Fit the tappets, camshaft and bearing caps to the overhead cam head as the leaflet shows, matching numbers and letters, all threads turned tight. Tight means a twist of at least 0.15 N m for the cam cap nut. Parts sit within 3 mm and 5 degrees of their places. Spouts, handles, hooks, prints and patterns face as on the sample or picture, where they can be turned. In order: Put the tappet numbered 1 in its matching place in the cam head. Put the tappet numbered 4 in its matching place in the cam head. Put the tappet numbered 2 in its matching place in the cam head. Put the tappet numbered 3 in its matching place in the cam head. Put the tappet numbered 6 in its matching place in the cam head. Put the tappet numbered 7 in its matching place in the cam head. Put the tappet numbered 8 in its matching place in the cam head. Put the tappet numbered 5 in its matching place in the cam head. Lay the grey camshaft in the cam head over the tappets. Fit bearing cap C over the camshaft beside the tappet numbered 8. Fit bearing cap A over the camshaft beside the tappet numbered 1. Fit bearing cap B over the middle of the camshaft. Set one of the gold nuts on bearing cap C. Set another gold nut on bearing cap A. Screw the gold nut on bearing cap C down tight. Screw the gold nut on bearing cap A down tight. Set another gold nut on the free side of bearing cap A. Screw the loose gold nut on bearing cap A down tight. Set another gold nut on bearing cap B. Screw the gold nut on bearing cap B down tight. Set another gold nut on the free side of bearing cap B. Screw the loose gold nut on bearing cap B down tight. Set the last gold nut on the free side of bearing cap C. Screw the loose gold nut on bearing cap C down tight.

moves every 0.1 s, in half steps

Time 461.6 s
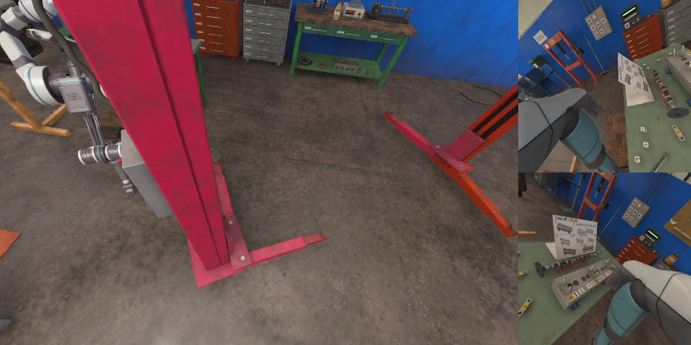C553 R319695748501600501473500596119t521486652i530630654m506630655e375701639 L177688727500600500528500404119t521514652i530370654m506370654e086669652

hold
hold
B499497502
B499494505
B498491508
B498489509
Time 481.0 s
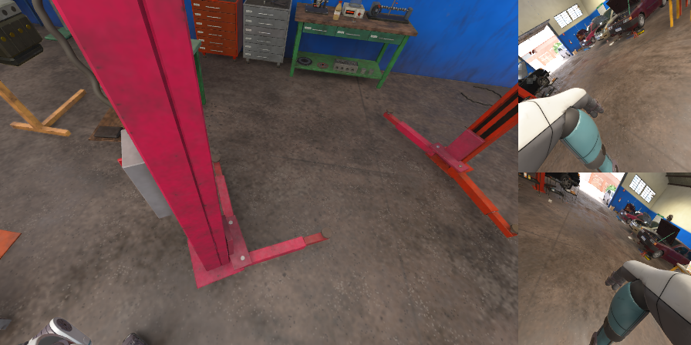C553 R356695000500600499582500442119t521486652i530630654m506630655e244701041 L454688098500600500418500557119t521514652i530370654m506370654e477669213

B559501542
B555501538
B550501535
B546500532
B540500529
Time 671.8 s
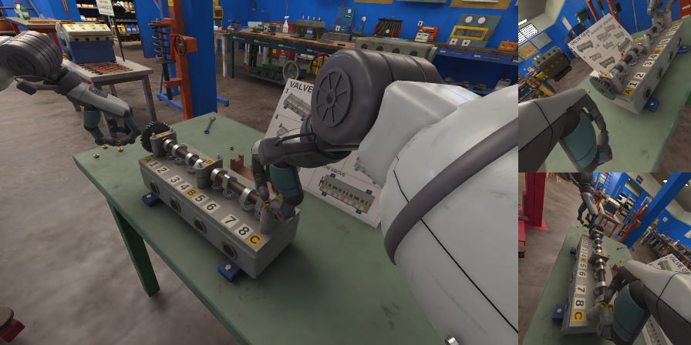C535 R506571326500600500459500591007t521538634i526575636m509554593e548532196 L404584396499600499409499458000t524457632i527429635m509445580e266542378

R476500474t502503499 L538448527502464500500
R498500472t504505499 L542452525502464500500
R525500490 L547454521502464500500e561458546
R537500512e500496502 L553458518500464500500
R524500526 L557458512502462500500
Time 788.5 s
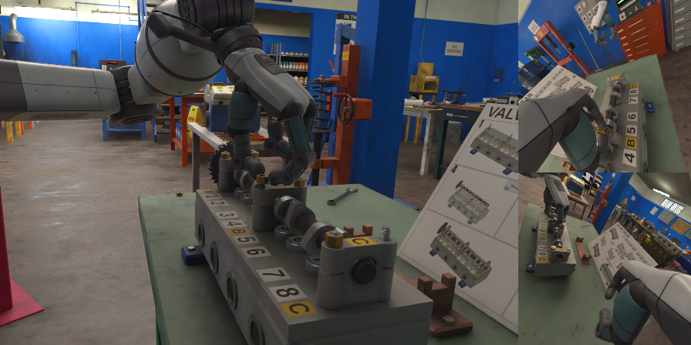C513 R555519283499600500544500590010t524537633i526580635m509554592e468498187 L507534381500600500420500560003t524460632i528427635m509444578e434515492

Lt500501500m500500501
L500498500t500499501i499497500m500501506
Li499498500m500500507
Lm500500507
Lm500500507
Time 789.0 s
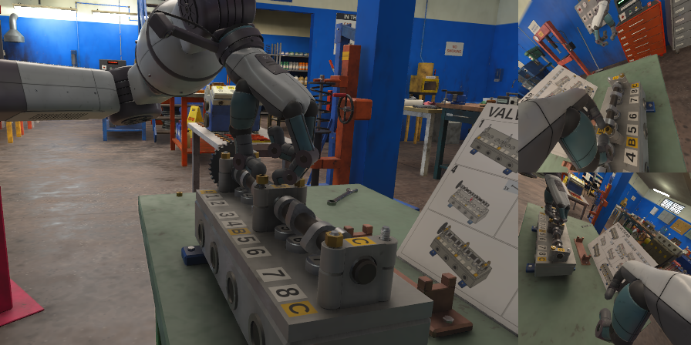C513 R555519283499600500544500590010t524537633i526580635m509554592e468498187 L507534381500600500420500560004t524459633i527425635m509444586e433515492

Lm500501506
Lm500501505
hold
L493502504
L487502505
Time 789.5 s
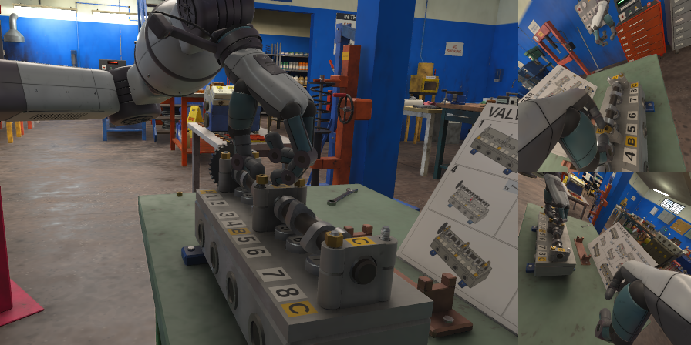C513 R555519283499600500544500590010t524537633i526580635m509554592e468498187 L506534382500600500420500560003t524459633i527425635m509446592e433515492

L476500490
L476500472
L491502466i500503499
L512500476500502500500
L529500503e507496496
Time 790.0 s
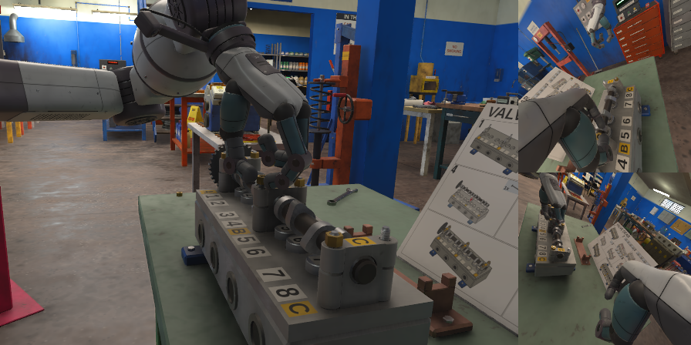C513 R555519283500600500544500590010t524537633i526580635m509554592e468498187 L505534376500600500420500561005t525461634i526425635m509446592e436515490

L528500528
L512500535
L491504525t496495498
L474502498t499498499
L473500474
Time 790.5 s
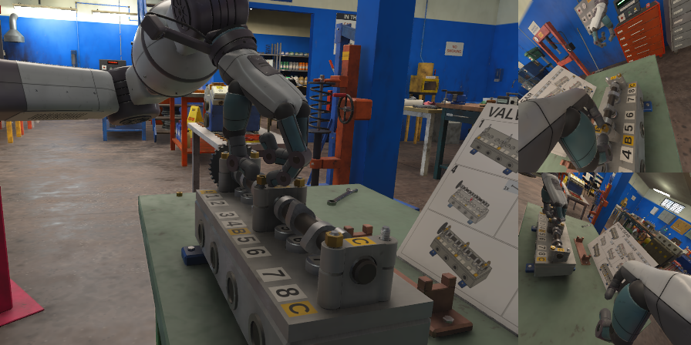C513 R556519283499600500544500590010t524537633i526580635m509554592e468498187 L504534381500600500420500560004t524458633i526422636m509446592e432515493

L491500466
L512500476
L529500503
L528500528
L512502535
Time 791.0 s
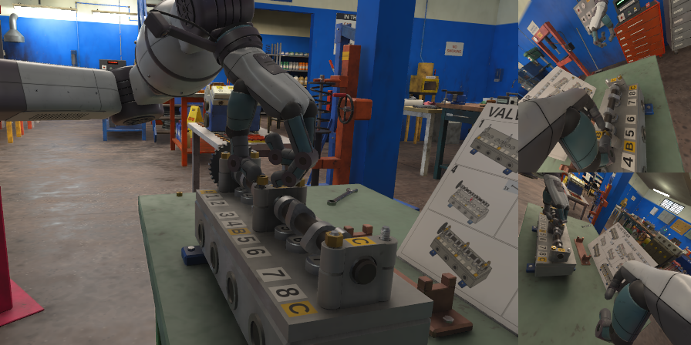C513 R555519283500600500544500590010t524537633i526580635m509554592e468498187 L507534380500600500420500560006t525461634i526425635m509446592e435515491

L491502525t497495499
L473502496
L472498472t501500500e507490496
L491500466t500501500
L514500475
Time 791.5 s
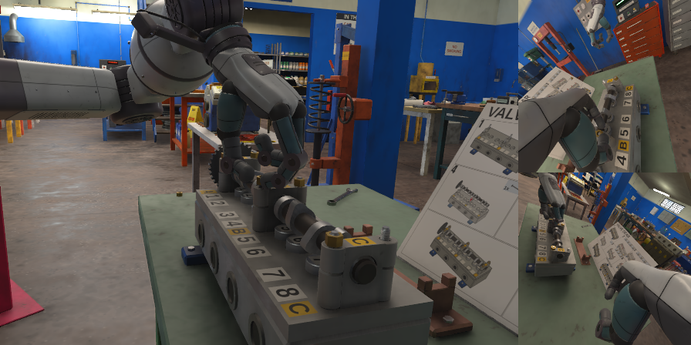C513 R555519283500600500544500590010t524537633i526580635m509554592e468498187 L504534377500600500420500561003t524459633i526424635m509446592e434515491

L529500503
L528500528t500499500
L510502536
L491502525t497494498
L474502498t499498499
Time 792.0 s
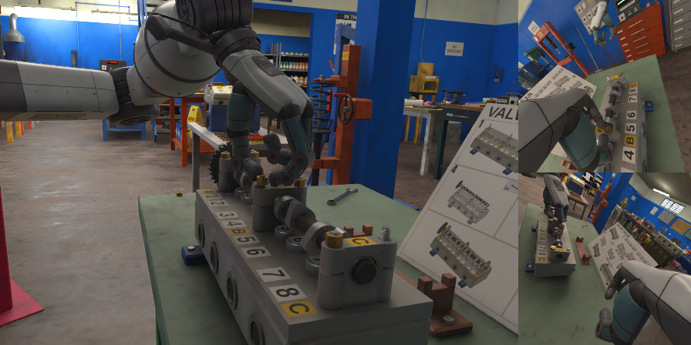C513 R556519283499600500544500590010t524537633i526580635m509554592e468498187 L506534382500600500420500560003t524458633i526424635m509446592e432516492

L473500474
L491500466
L514500475
L529500503e511494494
L528500528t500499500
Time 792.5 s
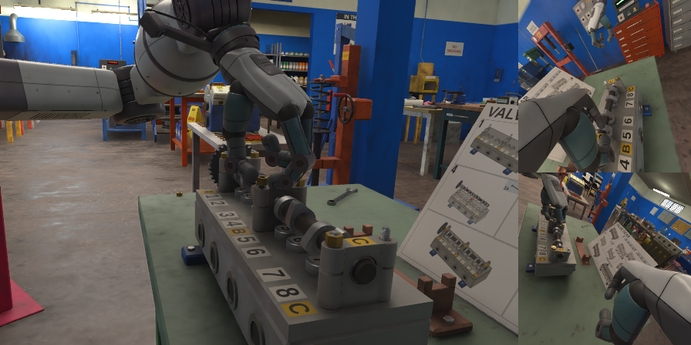C513 R555519283500600500544500590010t524537633i526580635m509554592e468498187 L506534378500600500420500561007t526463634i526425635m509446592e436515490

L512502535t498496499
L491502525t498495499
L474502498
L473498474t500499500
L491500466t500501500
